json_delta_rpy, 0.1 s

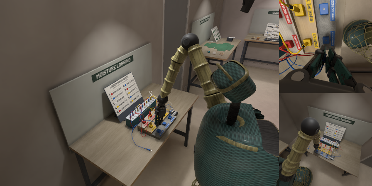R 514 -347 144, 12 17 -98, -81 59 0, 12. Base. Camera 228 808 1166, 31 -80 -52, -94 -33 -5

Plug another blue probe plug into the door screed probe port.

{"arm": {"position": {"x": -1.2, "y": -4.3, "z": -3.7}, "rotation": {"roll": 2.3, "pitch": -1.8, "yaw": 1.5}, "grip": 0.00}}
